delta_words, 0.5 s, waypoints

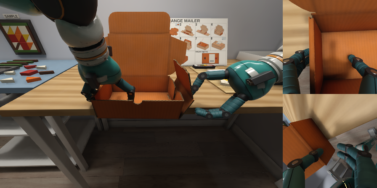R 146 162 221, -80 60 8, 46 70 -55, 34, tips 0 -25 144, 12 26 146, -12 26 146. L -87 179 258, 2 93 38, 99 2 -11, 92, tips 0 55 145, 12 -54 147, -12 -54 146. Base. Head 0 32. Camera 999, 0 53 85, 100 0 0

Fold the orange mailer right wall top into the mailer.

R left 3 up 1 away 9 tipaway 5 ccw 4 tipright 2 open 14t500491502i500504501m500504501 L left 1 down 9 near 1 tipleft 2 open 4t500504500i500500500m500500500 B500500500
